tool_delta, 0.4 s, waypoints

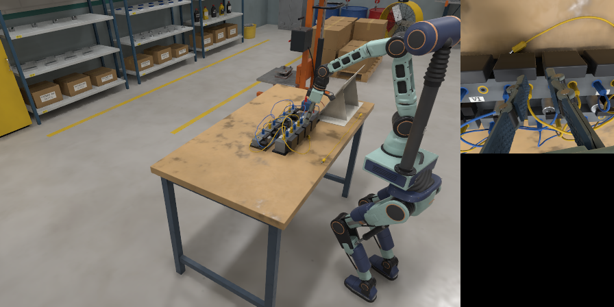R 406 806 1635, -20 98 8, -36 0 -93, 29. Base. Camera 944, -1 53 85, 100 2 0

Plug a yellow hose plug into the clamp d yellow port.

R526520493496530459500 B500500500
